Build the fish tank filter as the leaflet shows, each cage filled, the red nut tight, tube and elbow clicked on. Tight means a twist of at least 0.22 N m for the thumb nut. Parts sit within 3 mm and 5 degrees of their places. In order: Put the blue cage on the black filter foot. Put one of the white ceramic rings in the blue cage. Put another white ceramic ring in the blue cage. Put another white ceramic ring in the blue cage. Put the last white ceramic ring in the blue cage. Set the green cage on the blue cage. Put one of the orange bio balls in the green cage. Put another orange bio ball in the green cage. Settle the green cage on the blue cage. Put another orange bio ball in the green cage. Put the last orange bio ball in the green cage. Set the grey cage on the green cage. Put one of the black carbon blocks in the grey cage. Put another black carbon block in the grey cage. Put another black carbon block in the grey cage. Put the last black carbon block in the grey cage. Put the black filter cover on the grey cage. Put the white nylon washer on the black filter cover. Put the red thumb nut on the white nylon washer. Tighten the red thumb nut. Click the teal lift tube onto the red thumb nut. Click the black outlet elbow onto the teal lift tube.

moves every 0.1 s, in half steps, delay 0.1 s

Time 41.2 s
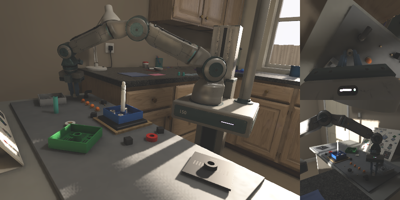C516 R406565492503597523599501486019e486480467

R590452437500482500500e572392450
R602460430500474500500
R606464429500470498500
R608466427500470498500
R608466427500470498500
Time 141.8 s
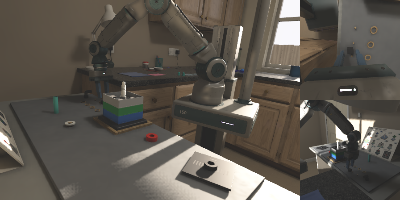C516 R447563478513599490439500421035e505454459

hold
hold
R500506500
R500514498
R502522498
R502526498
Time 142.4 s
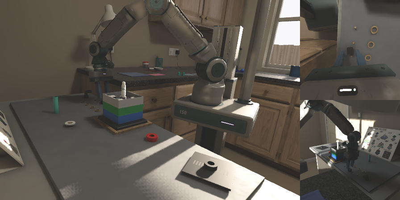C516 R447564478513599490439500421035e505454459

R500522500
R498516500e493510491
hold
R500502500
hold
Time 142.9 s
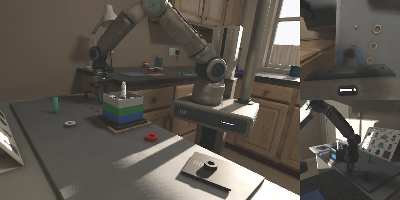C516 R447569478513599490439500421035e503457458

R502500502502500500478
hold
R500500498
hold
R500500500
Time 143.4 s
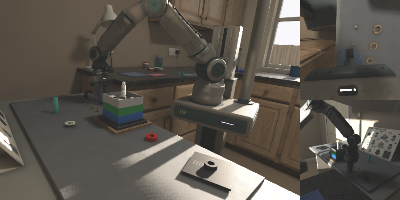C516 R447569478513599491439501421021e503457458

R500500500500500500490
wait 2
R500488500
R502476498
R516458481500502498500
R530446458500504496500
R548434434501508492500
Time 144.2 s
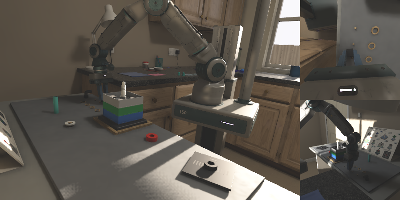C516 R448565477514599491439501421021e506454457

R559430419501510488500
R566428411501512486500
R566430407501512486500
R566430407499512486500
R568432407499510484500
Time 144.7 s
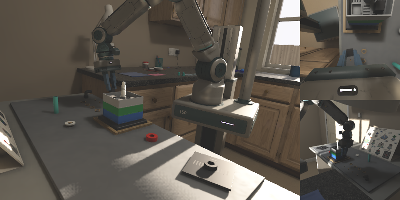C516 R462547456521597490432507427021e522442449

R568440405499510484500
R566458409499510486500
R545502438499508490500
R521544470
R505552490500502496500
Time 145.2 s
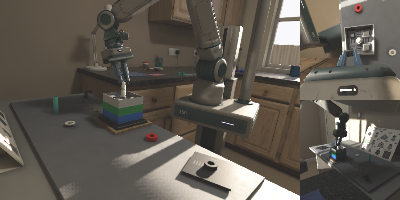C516 R478537433531594487427515433021e534437445

R500534498
R502514500
hold
hold
hold
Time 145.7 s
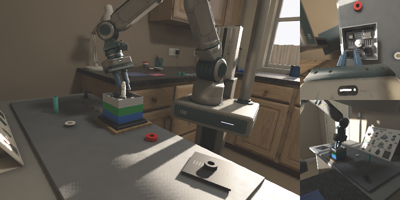C516 R478543432532594487427516434021e532438444

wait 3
R498504502
R496510502
R496512500
R498512500
R500510500
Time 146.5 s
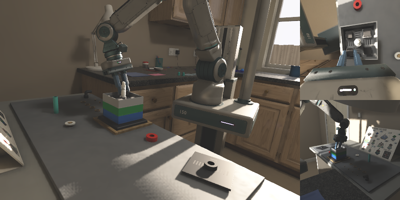C516 R478545432532594487427516434021e531439443

R500508500
R496506500
R496506502500500502500
R498506502499500512500
R502506500500500524500
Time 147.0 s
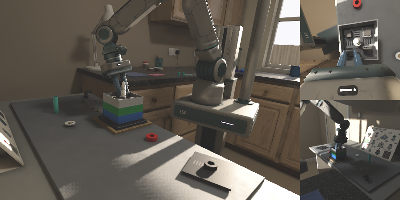C516 R477547433531594487427515434021e529440443

R502506500501500532500
R502506500501498530500
R502504500500498518500
hold
hold
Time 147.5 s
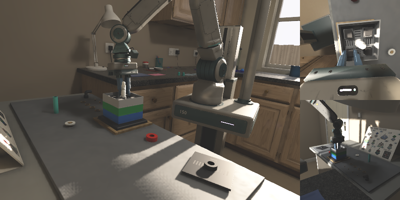C516 R478549433510599487426499433021e539434446

hold
hold
R500502500500500500510
R500500500500500500503
hold
hold
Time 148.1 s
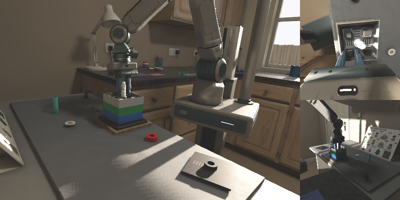C516 R478549433511599487426500433024e539434446

hold
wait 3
R500492500
R500478500
R502456500
R512442497
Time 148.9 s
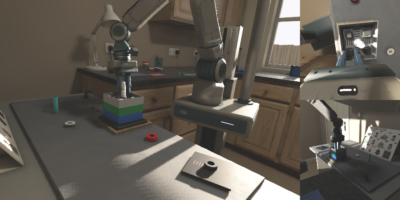C516 R478546433511599487426500433024e540434446

R546454484
R581476463498500498503
R598498436496500496500
R595510416496500496505
R585522401496502496500
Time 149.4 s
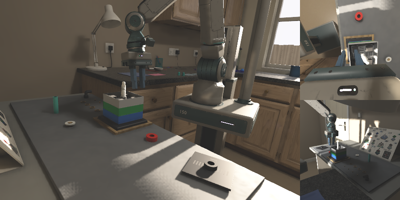C516 R494538423512598486426499433030e552428453

R579526394495502494504
R575528392493500493500
R573530392492500495504
R571530390494500496500
R571530390494500496504
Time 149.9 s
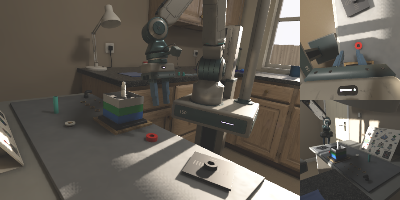C516 R514546395516597481425499434038e556429446

R571530390494500496500
R571528392492500495504
R571530390492500495500
R569532391494500496500
R564534401494500496500
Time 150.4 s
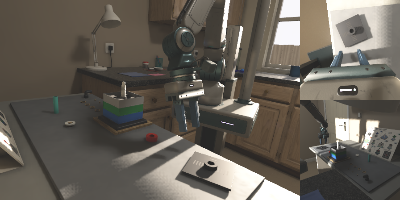C516 R532554366520595477425499434046e557434431

R553534414
R532534449
R510530481
R498518500
hold
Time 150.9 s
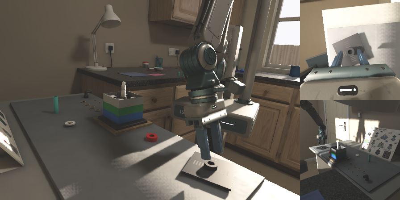C516 R542562351521594475425499434046e558442419

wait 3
R500500500
hold
R500506500
R500514500500500498500
R500524500
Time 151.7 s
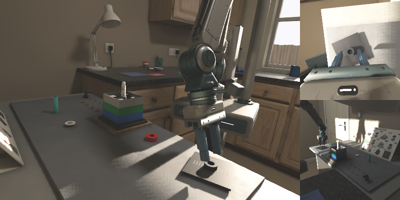C516 R541563351521594474425499434046e558442418

R500528500
R502524500
R500516500
R500508502
hold
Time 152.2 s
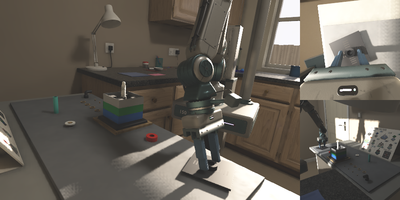C516 R541569351522594475425499434046e555445415

R500500500
R500500500500500500479
hold
R500500500
hold
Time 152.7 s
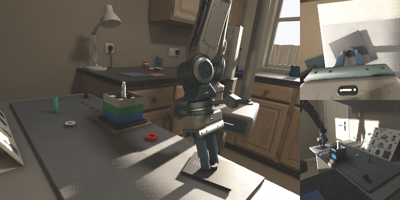C516 R541569351522594475425499434029e555445415

hold
R500500500500500500494
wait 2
R500488500
R496474504
R480458520500502500500
R460450543500504500500
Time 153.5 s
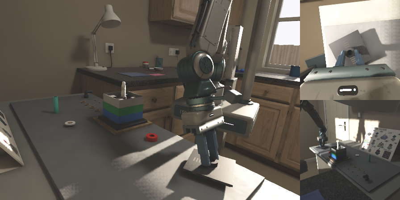C516 R541566352522594475425500434029e556444416

R438442565498508500500
R425440580500512500500
R418438588500512500500
R418440588500512500500
R416442587500514500500
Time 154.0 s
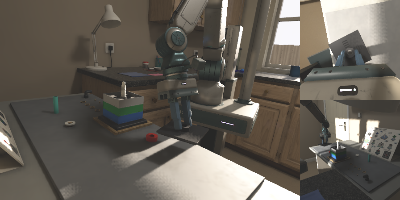C516 R524550371519594472420499441029e555434432

R416442587502514500500
R418442588502512500500
R418442588500512502500
R416442589500514500500
R416444589500514500500
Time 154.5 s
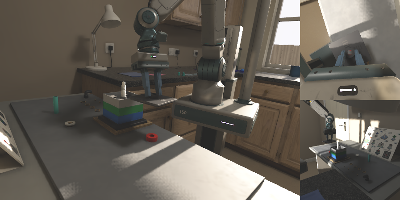C516 R503535394515594469413498451029e555429448

R414450589500512500500
R416458589500512500500
R423478582502510500500
R436498569502506500500
R456510546500504502500
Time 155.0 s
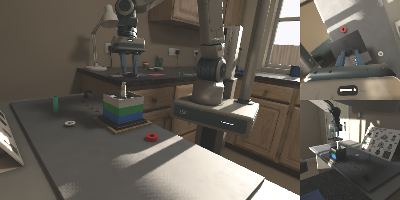C516 R482525417513594469408499460029e551428454

R476514528
R491508511
hold
hold
hold
R500500500
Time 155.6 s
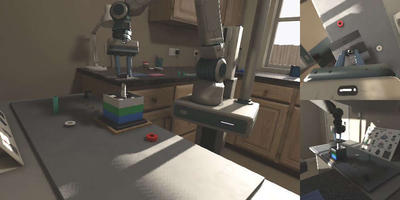C516 R478527422511594468408498461029e547429454

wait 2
R500502500500502498500
R500504500500506498500
R500512500500506498500
R500520500500506500500e495504486
R500534500e490508481
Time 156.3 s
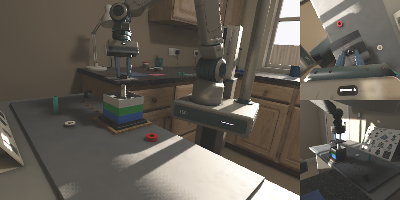C516 R478529422512594468407499464029e546430453

R500542500e483510483
R500546502
R500544502
R500534500
R500524500
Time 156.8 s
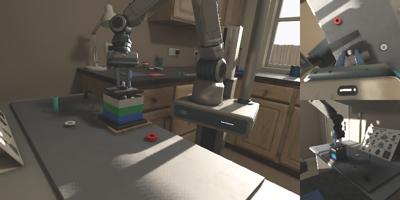C516 R478539423511594468406499465029e542432449

R500514500
R500508500
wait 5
R500500500500500500500
hold
hold
hold
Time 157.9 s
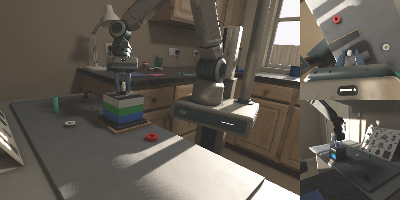C516 R478542422511594468406499465029e540433447

R500500500500500500510
R500500500500500500509
hold
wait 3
R500488500
R494476503500498500500
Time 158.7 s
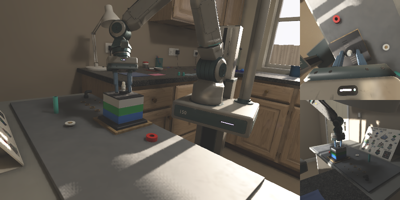C516 R478542422511594468406499465038e540433447

R462472517504488502500
R426478526508476505503
R397496503513462507500
R388512471517450509504
R389526441519444514500
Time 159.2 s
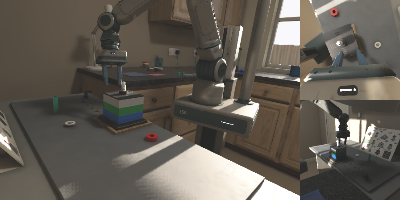C516 R464537426513596475413499451041e533437444

R394534429517442517503
R400546427514442519500
R409562432512444519500
R438588453510448519500
R470602475506456519500
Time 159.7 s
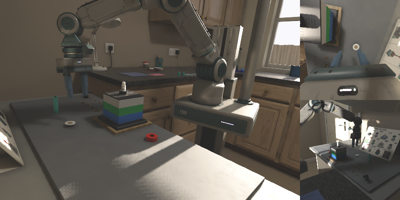C516 R437547409507600496448500414048e514458429

R493584491503472512500
R498554498501488506500
R500524500
hold
R502500498
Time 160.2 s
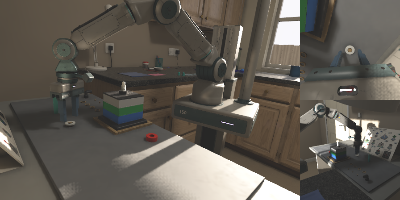C516 R433565406499600501469500405048e510466425

hold
hold
hold
R500510500
R500520500
R500524500
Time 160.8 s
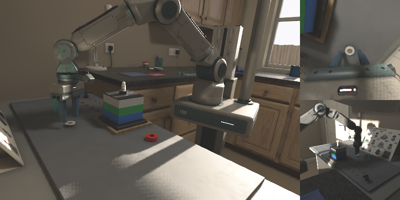C516 R433566406499600501468500405048e510467425

R498520500
R500512500
hold
hold
R500500500500500500480
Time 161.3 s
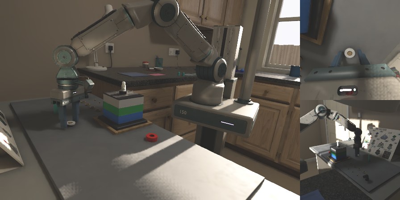C516 R433570406499600501468500405048e509469424

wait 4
R500500500500500500495
hold
hold
R500488500
R502472502500498500500
R520446506500488500500
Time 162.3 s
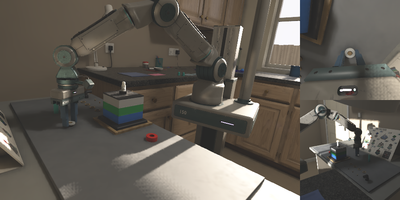C516 R433569406499600501468500405032e509468424

R539426509500474500500
R563410513500454500500
R579404517500440500500
R589404521500432500500
R590404524502430498500
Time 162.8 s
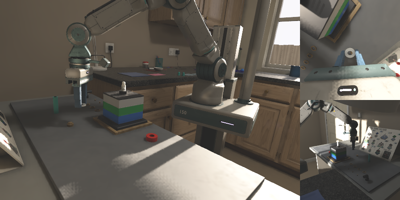C516 R445550409498600500498500400032e521451431

R592408526502430498500
R594418530502432498500
R593446542500440498500
R586474549500450498500
R561500543500468498500
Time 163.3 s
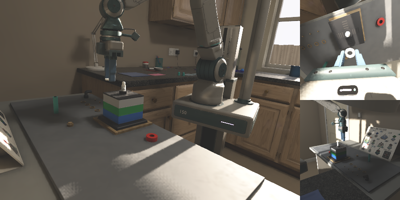C516 R469529416498600500555500416032e542432448

R534510527
R513510511
R504504504502500500500
hold
hold
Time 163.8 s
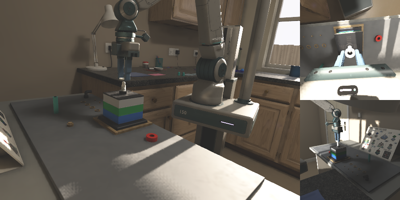C516 R478530422499600500566500425032e549429454

hold
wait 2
R498504500
R498510500
R498518500
R500526500
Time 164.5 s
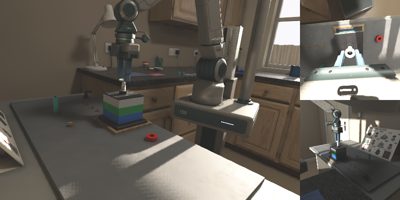C516 R478532422499600500566501425032e548429453

R500532500
R500532500
R500528500
R500522500
R500514500
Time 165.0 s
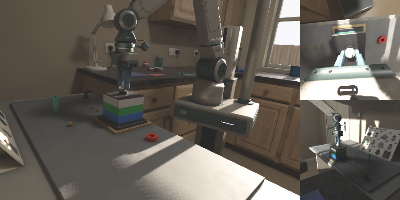C516 R478539422499600500566501425032e545431451

R500508500
hold
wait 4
R500502500500500500510
R500502500500500500508
hold
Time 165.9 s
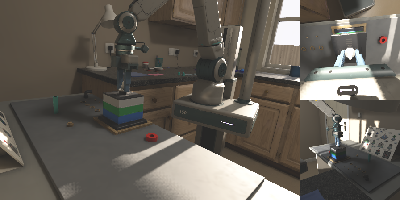C516 R477540422499600500566500425041e544431450

hold
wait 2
R496488496
R493478487500496500500
R490476457500482500500
R496486425500466500504
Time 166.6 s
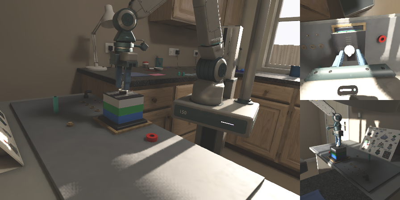C516 R476538420499600500568501426040e544431450

R532504410500450500500
R573518414500438500506
R599524424500432500500
R604532430500430500500
R598548438500430500500
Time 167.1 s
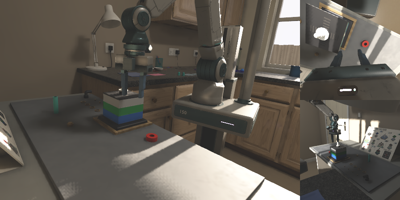C516 R491541399499600500595501469049e546432445

R587566445498434500500
R555586464498442500500
R525594484500452500500
R506576497500470500500
R500548500
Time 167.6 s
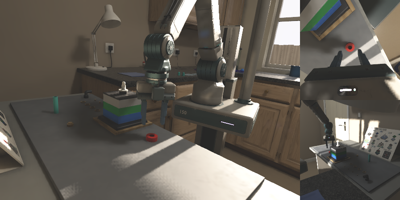C516 R506561388499600500598501521049e544436436

R500520502
hold
hold
hold
hold
R498508500
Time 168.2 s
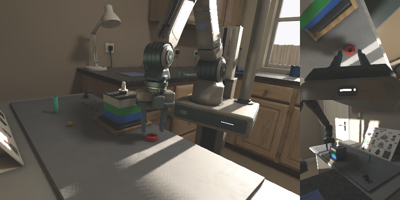C516 R506565389499600500597501523049e541438433

R498516500
R500524500
R500528500
R500526500
R500518498
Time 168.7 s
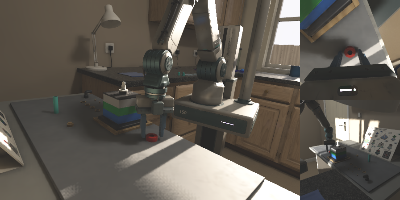C516 R506570388499600500597501523049e539440431

R500508500
R500502500
hold
R500500500500500500483
hold
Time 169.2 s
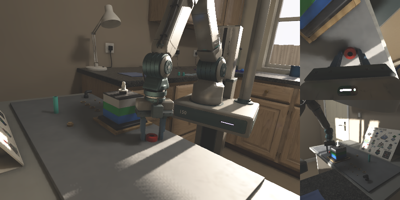C516 R506572388499600500597501523046e538442430

hold
hold
R500498500500500500494
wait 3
R500488500
R498474504500498500500
